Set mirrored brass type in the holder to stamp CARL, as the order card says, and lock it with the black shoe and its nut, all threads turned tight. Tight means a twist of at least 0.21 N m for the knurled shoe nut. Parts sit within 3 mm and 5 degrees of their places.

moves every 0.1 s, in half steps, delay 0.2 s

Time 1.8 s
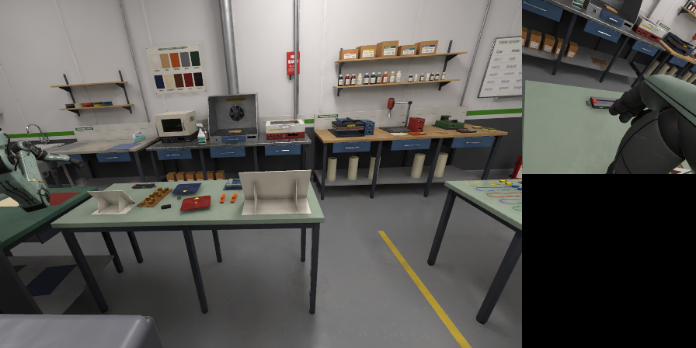C522 R175612584498598517564488576115t519487648i527625649m505626650r484626645e197620500

hold
R508492499504498498500
R520482496507494497500
R533472495511492495500
R543464493513490495500
R553460493515488494500
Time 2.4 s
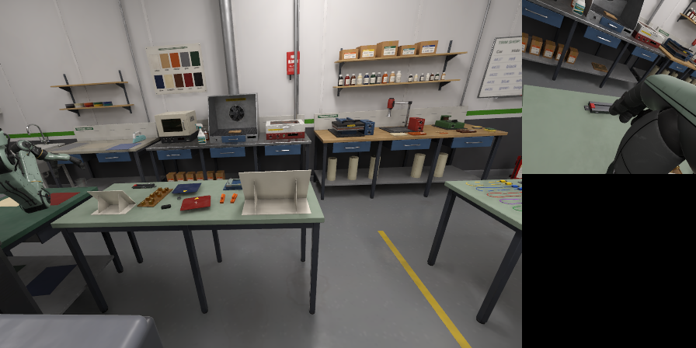C522 R177610584499598521562484577115t519487648i527625649m505626650r484626645e198621499

R566458492515486494500
R579454491512486493500
R591452491508488493500
R601454489505488491500
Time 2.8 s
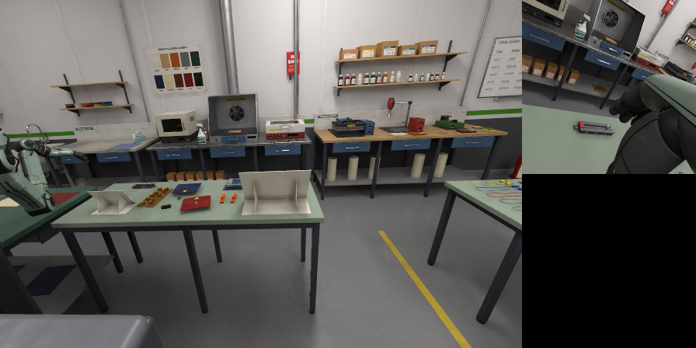C522 R190600583501595532553473580115t519487648i527625649m505626650r484626645e203625498

R608460488505486491500
R612468489507484491500
R614474488509484490500
R609482487511484489500
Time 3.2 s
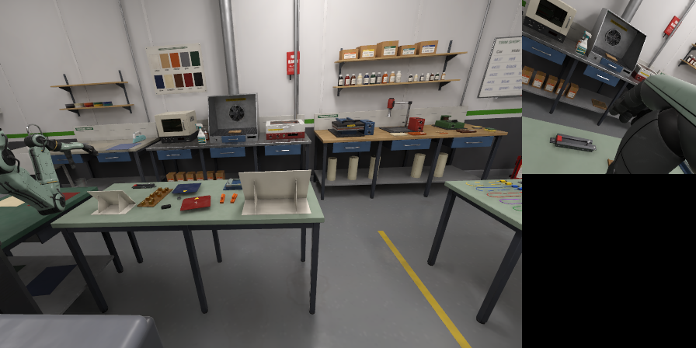C522 R213591581503593537542465584115t519487648i527625649m505626650r484626645e214627501

R603492488511484489500
R595498489509486490500
R585502491507488491500
R574506491505490491500
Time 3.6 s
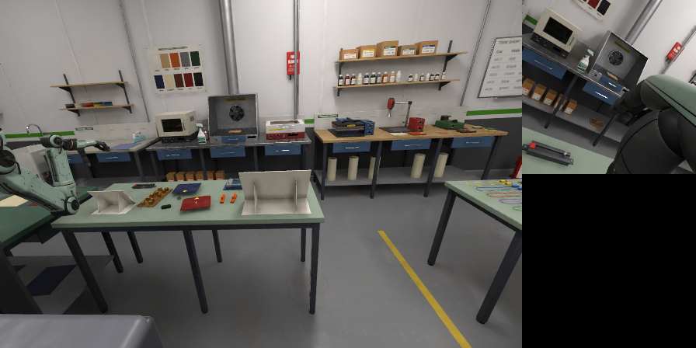C522 R237587578505589544527456585115t519487648i527625649m505626650r484626645e231631501

R566512492504492494500
R556514494502492495500
R548514495502494495500
R539514495503496497500
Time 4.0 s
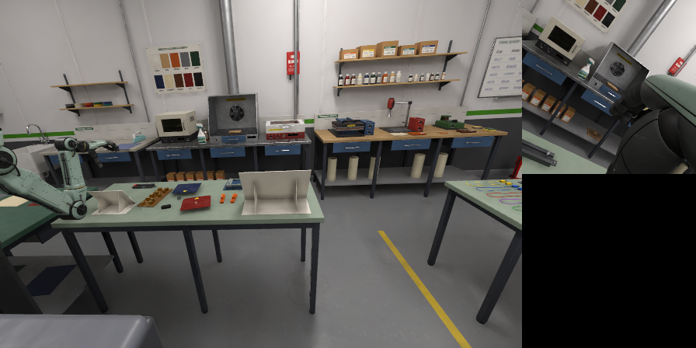C522 R253589577507587548518452586115t519487648i527625649m505626650r484626645e245635496

R529514497503496497500
R518508497
R506504500
hold
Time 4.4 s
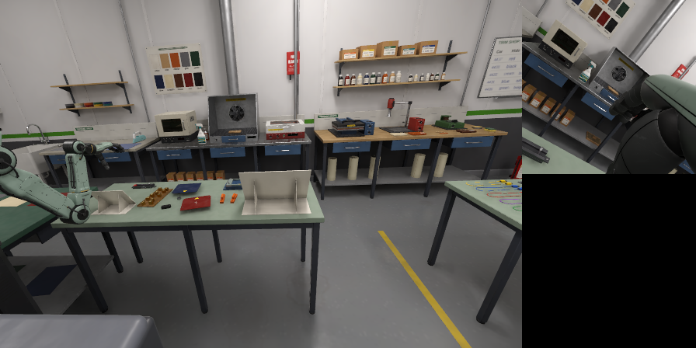C522 R261592576508586550513450585115t519487648i527625649m505626650r484626645e251637491

hold
hold
B500500499
B500500495
B500500490
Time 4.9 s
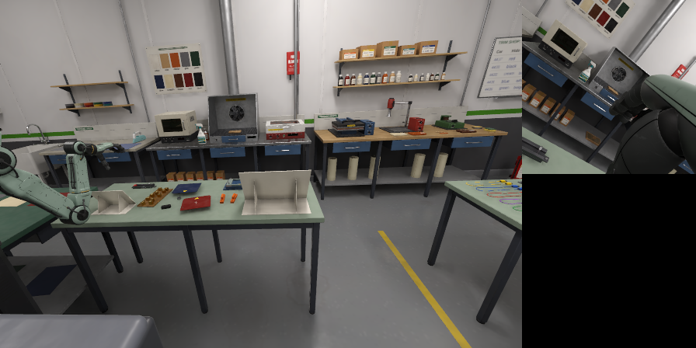C522 R261592576508586550513450585115t519487648i527625649m505626650r484626645e251638490

B500500484
B500500480
R502500499 B500500475
B500500470
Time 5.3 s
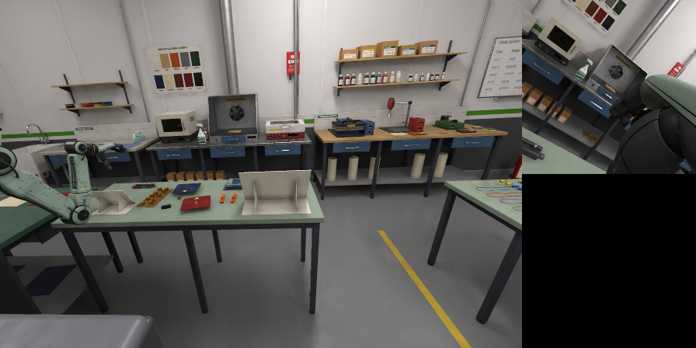C522 R266592575509586550515450585115t519487648i527625649m505626650r484626645e253638490

R502500499 B500500466
B500500462
B500500458
B500500454
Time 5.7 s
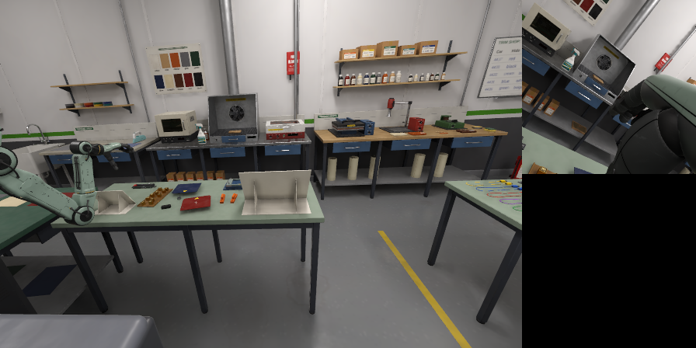C522 R279592572513586549523449583115t519487648i527625649m505626650r484626645e259638488

R502500499 B500500450
B500500446
B500500444
B500500441
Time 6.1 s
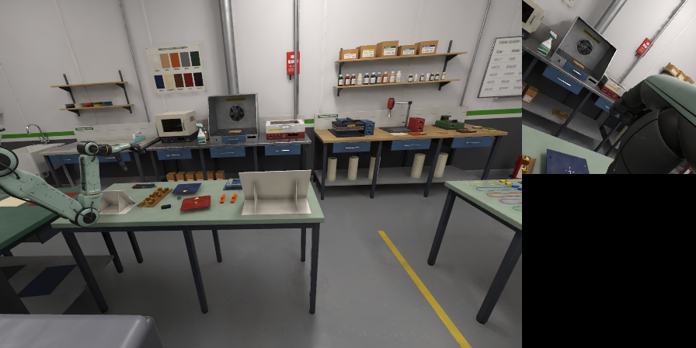C522 R300592565520586546534450579115t519487648i527625649m505626650r484626645e268638484

B500500439
B500500436
B500500434
B500500433
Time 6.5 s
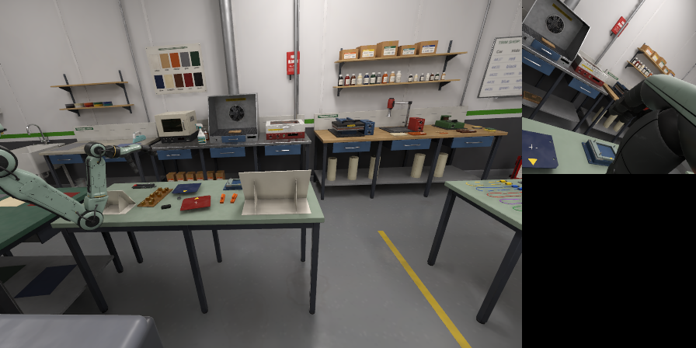C522 R325592551528586542548450572115t519487648i527625649m505626650r484626645e279638478

B500500432
B500500431
B500500431
B500500430
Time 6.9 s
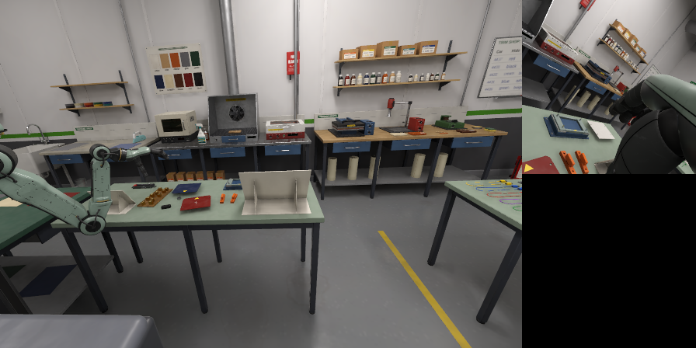C522 R349592530536586535562450560115t519487648i527625649m505626650r484626645e289638468

B500500430
B500500431
B500500433
B500500434
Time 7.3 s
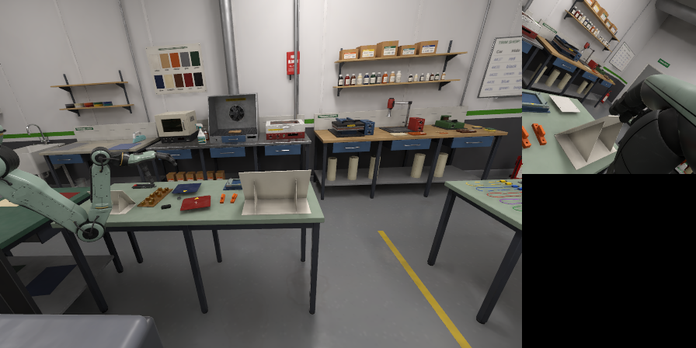C522 R370592504543586527573450546115t519487648i527625649m505626650r484626645e298638456

B500500436
B500500438
B500500440
B500500442
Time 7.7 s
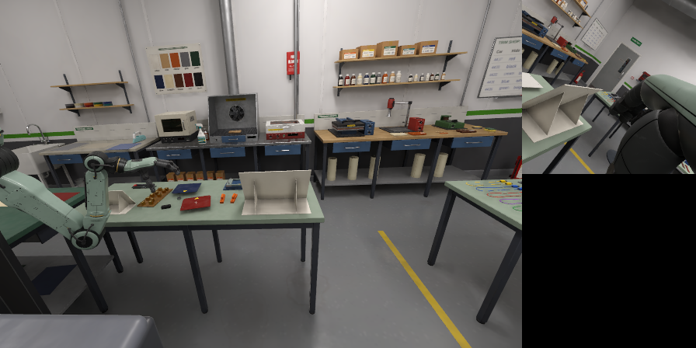C522 R384592475547586517581450530115t519487648i527625649m505626650r484626645e304638443

B500500445
B500500449
B500500452
B500500456
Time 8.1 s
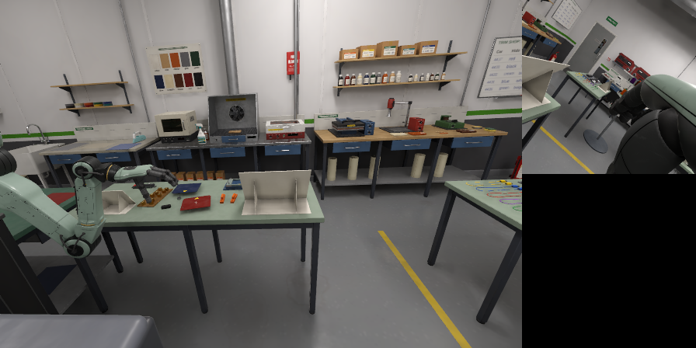C522 R391592448550586509585450515115t519487648i527625649m505626650r484626645e306638431

B500500460
B500500464
B500500469
R500500502 B500500473
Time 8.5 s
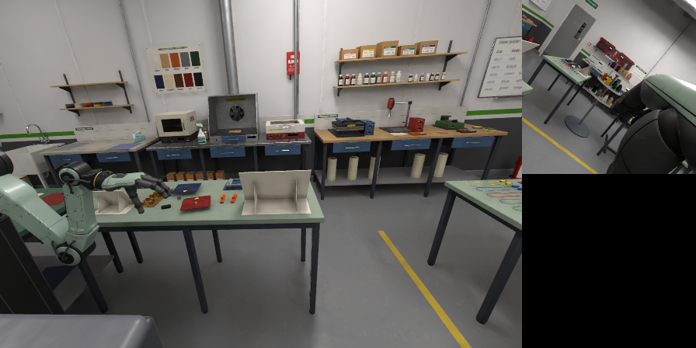C522 R393592427550586502586450503115t519487648i527625649m505626650r484626645e307638422

B500500478
B500500483
R499498502 B500500488
B500500492
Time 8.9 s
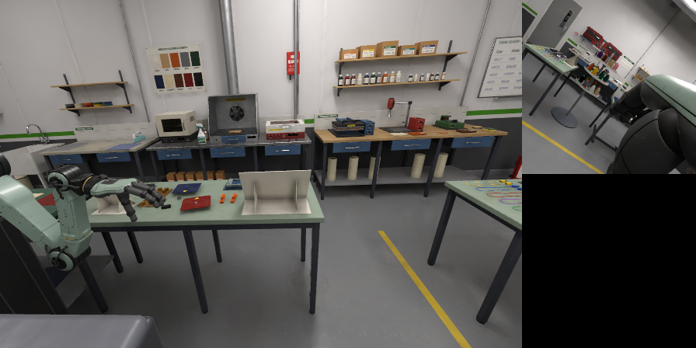C522 R393592414550586497586450495115t519487648i527625649m505626650r484626645e306638416

R501500502
B502500500
B504500501
B507500501
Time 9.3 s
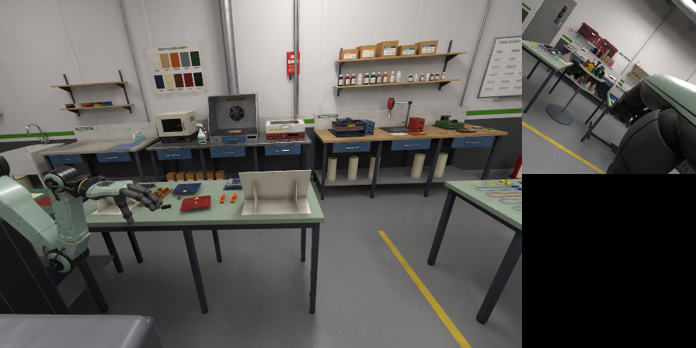C522 R392592410550586496586449493115t519487648i527625649m505626650r484626645e306638414

B510500500
B513500500
B516500500
B519500500
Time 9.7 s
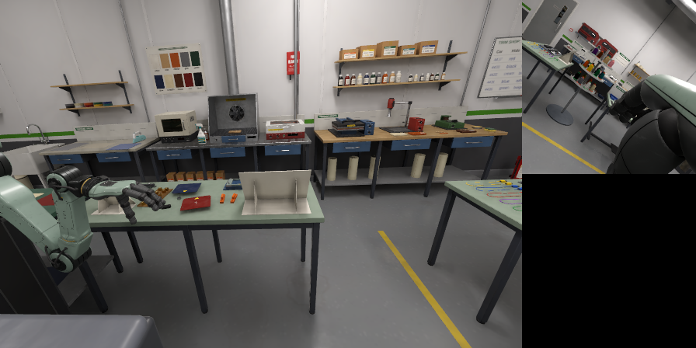C522 R395592410550586496586449493115t519487648i527625649m505626650r484626645e309638414

B522500500
B524500499
B526500499
B529500500
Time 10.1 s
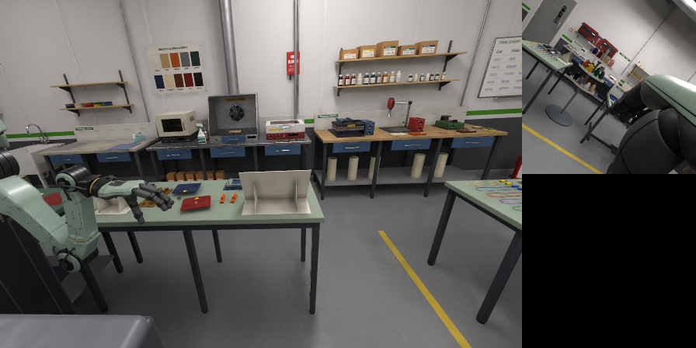C522 R403592410550586496586449493115t519487648i527625649m505626650r484626645e317638414

B532500500
B535500499
B537500499
B539500500
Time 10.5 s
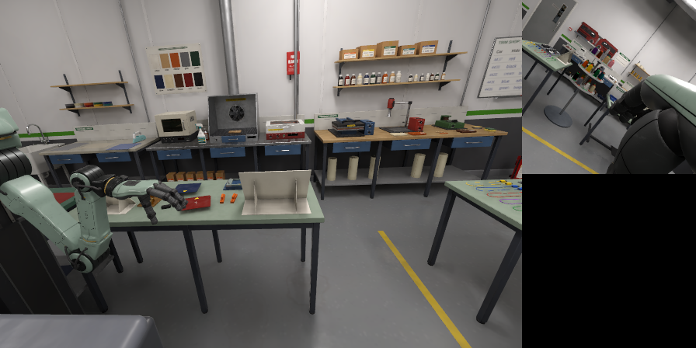C522 R416592408550586496586449493115t519487648i527625649m505626650r484626645e330638412

B542500500
B544500499
B546500499
B548500499
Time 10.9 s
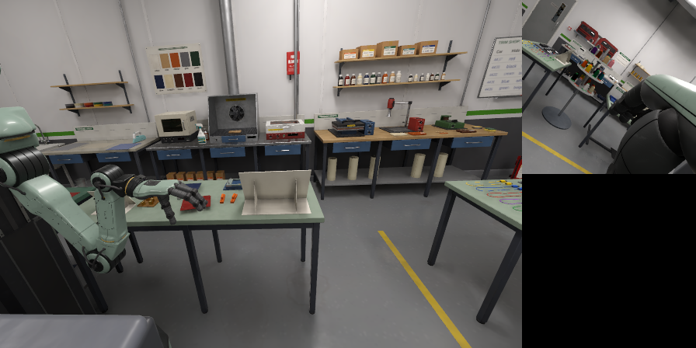C522 R433592407550586496586449493115t519487648i527625649m505626650r484626645e347638411

B550500499
B552500499
B554500500
B556500500
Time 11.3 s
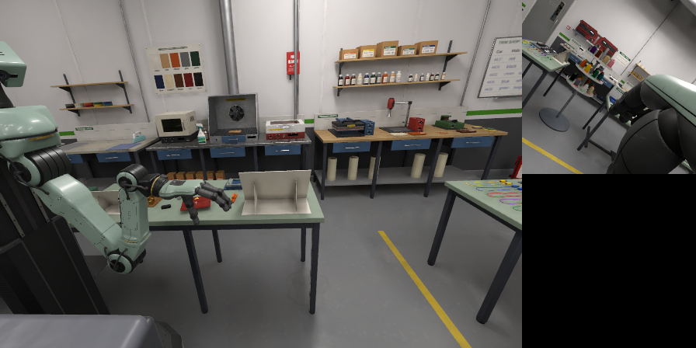C522 R455592404550586496586449493115t519487648i527625649m505626650r484626645e369638409

B557500499
B558500499
B560500499
B562500499
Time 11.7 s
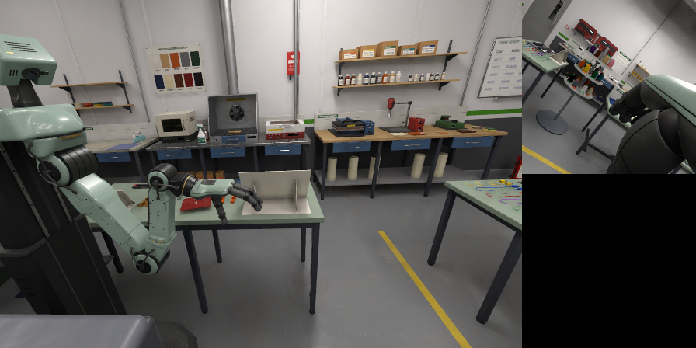C522 R479592402550586495586450492115t519487648i527625649m505626650r484626645e393638407

B563500499
B563500499
B564500499
B565500499
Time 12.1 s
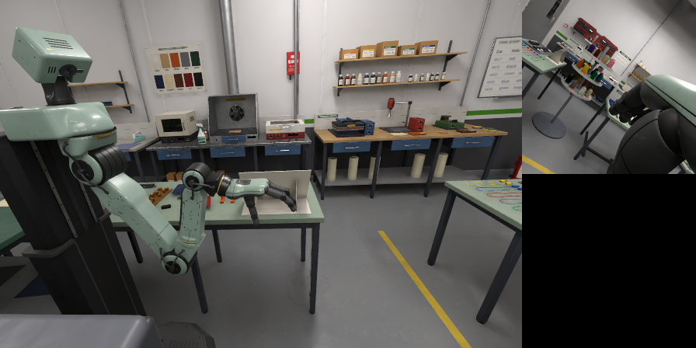C522 R506592399550586495586449492115t519487648i527625649m505626650r484626645e420638404

B566500499
B567500499
B568500499
B567500499
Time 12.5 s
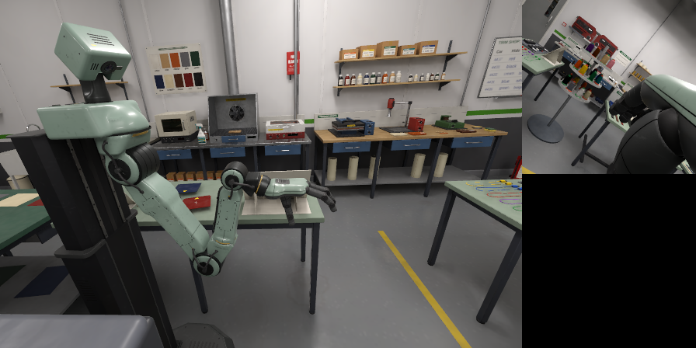C522 R535592396550586495586449492115t519487648i527625649m505626650r484626645e449638401

B567500499
B568500499
B568500499
B567500499
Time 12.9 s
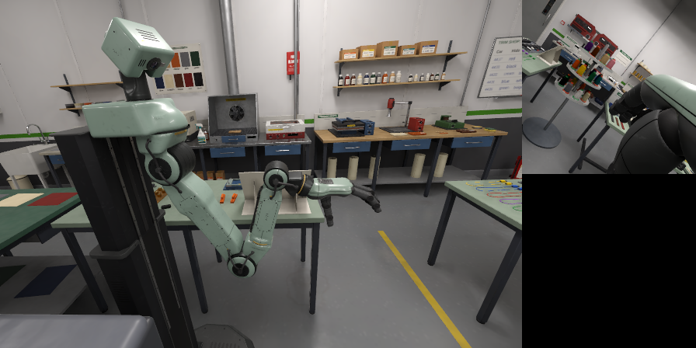C522 R565592393550586495586450492115t519487648i527625649m505626650r484626645e479638398

B567500499
B567500499
B567500499
B566500499
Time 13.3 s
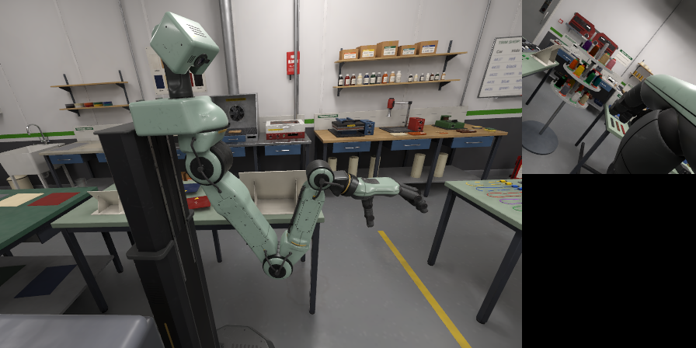C522 R595592389550586495586450491115t519487648i527625649m505626650r484626645e509638395

B565500499
B564500499
B563500499
B562500499
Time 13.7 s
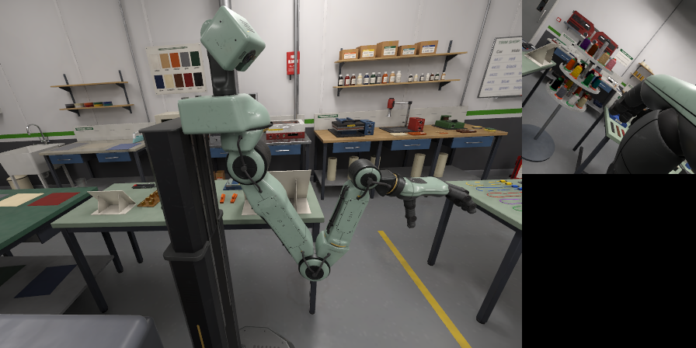C522 R624592386550586495586450491115t519487648i527625649m505626650r484626645e538638392

B561500499
B559500499
B557500499
B556500499
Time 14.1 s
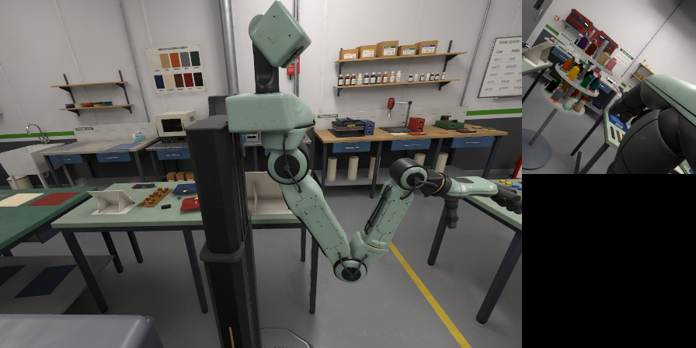C522 R652592383550586495586450491115t519487648i527625649m505626650r484626645e566638389

B555500499
B554500499
B552500499
B549500500
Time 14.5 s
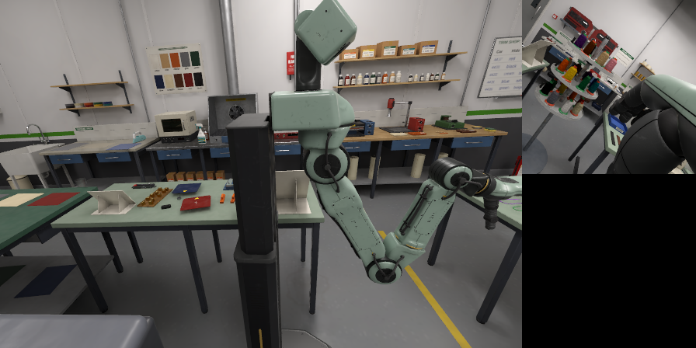C522 R677592379550586495586450491115t519487648i527625649m505626650r484626645e591638386

B547500500
B545500499
B543500499
B540500499
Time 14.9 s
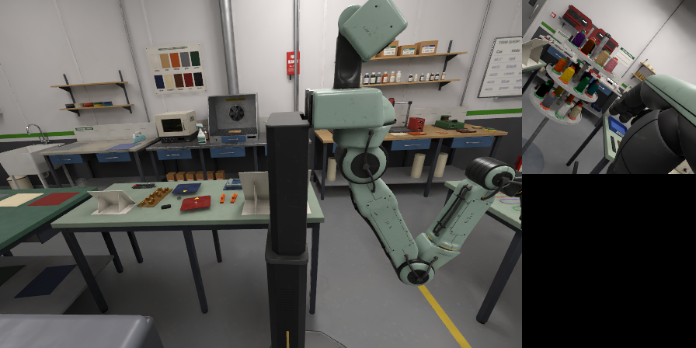C522 R699592377550586494586450491115t519487648i527625649m505626650r484626645e613638383

B538500500
B536500500
B533500500
B531500499
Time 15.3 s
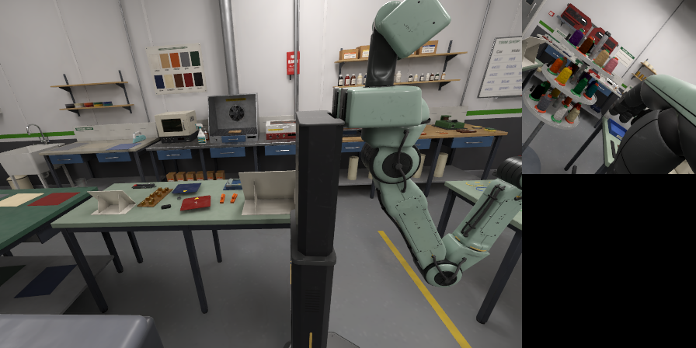C522 R717592374550586494586450490115t519487648i527625649m505626650r484626645e631638381

B528500499
B526500500
B523500500
B520500500
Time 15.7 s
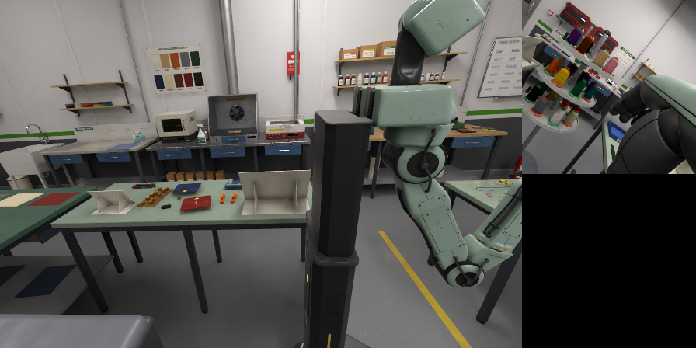C522 R731592373550586494586450490115t519487648i527625649m505626650r484626645e645638379

B517500500
B515500500
B512500500
B509500500
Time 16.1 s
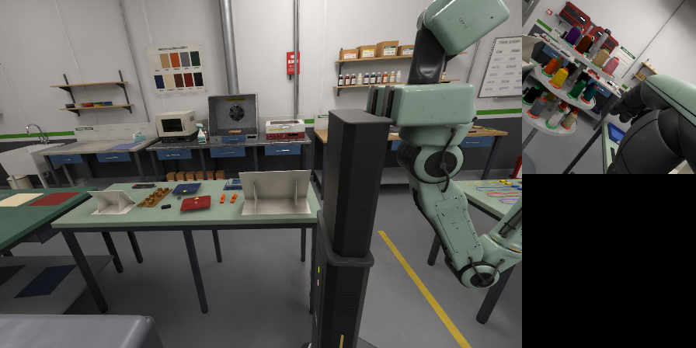C522 R740592372550586494586450490115t519487648i527625649m505626650r484626645e654638378

B506500500
hold
B501500501
B503500504
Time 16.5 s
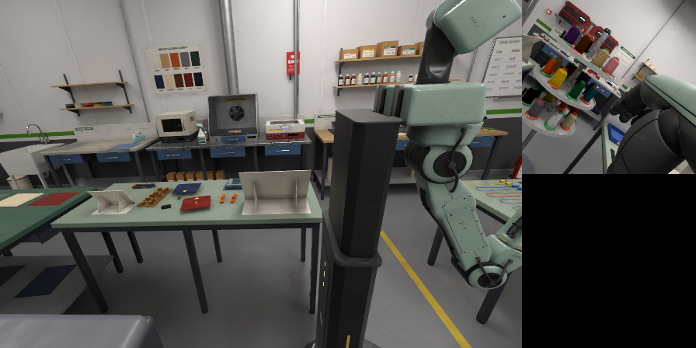C522 R744592371550586494586450490115t519487648i527625649m505626650r484626645e658638378

B507500509
B511500515
B515500519
B519500523
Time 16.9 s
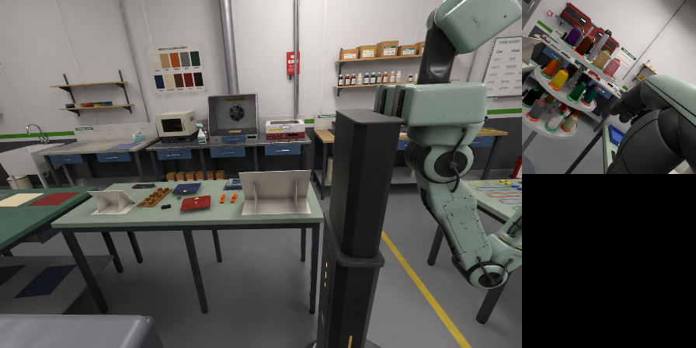C522 R745592373550586495586449491115t519487648i527625649m505626650r484626645e660638379

B522500528
R501500502 B525500533
B528501537
B532501541
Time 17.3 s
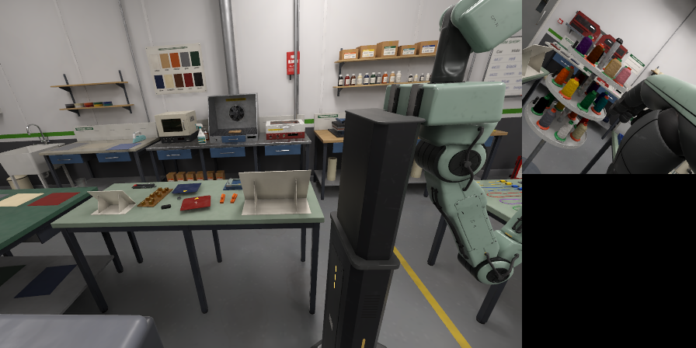C522 R755592383551586498586449497115t519487648i527625649m505626650r484626645e668638383

B535501543
B538501547
B540502552
R500500502 B543502555
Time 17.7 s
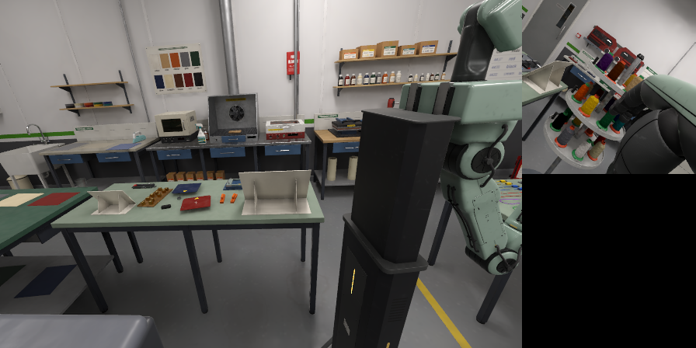C522 R768592402550586505586449508115t519487648i527625649m505626650r484626645e682638392

B546502557
B547502559
B549503562
B551503565
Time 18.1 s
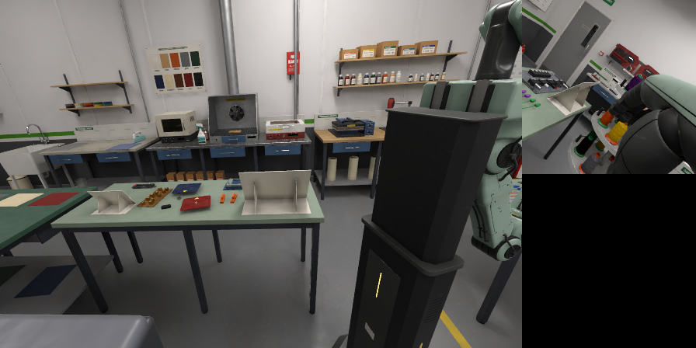C522 R782592431549586513583449522115t519487648i527625649m505626650r484626645e700638406

B552503565
B553503566
B555504568
B556504570
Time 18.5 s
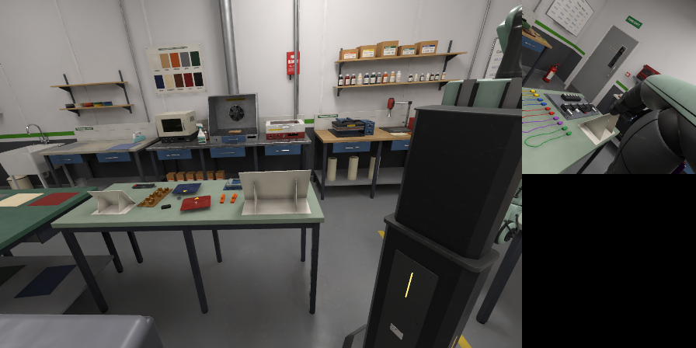C522 R792592468545586522577450538115t519487648i527625649m505626650r484626645e716638427

B555504568
B555504568
B555504568
B555504568
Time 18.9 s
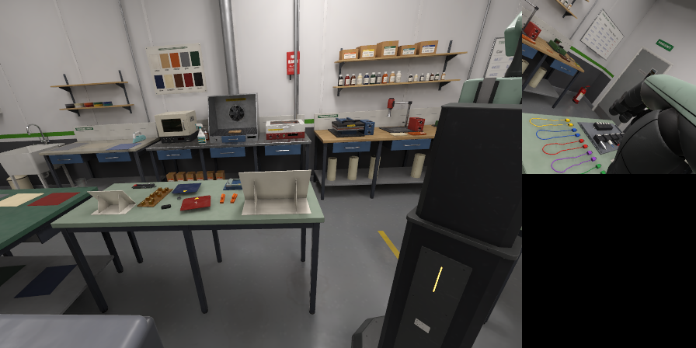C522 R795592509539586531567450554115t519487648i527625649m505626650r484626645e730638453

R499500502 B554504567
B553504565
B552503564
B551503562
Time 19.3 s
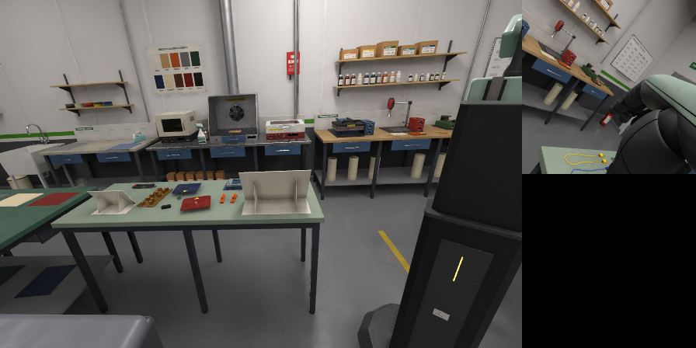C522 R789592550532586539554450567115t519487648i527625649m505626650r484626645e737638481

B549503561
B547503559
B545503556
B543503553
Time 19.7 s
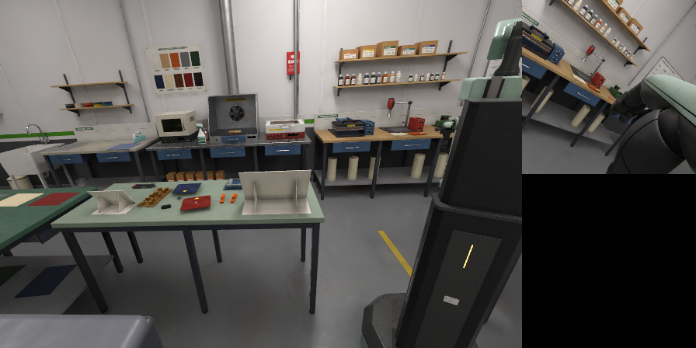C522 R776592586523586545540450576115t519487648i527625649m505626650r484626645e739638508

B540503549
B538502545
B534502541
R501500497 B531502539
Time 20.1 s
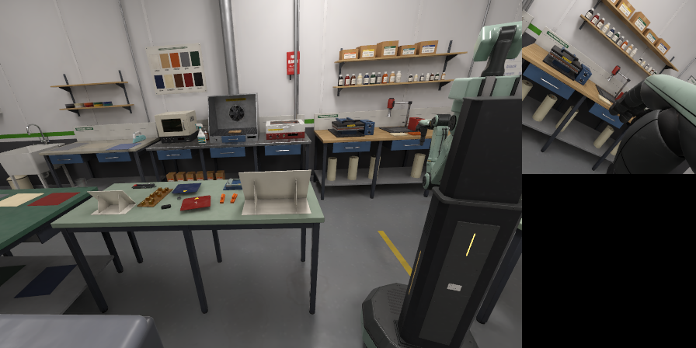C522 R759592614515586548526450582115t519487648i527625649m505626650r484626645e736638531

B528502535
B525501529
B522501524
R502498499 B518501522
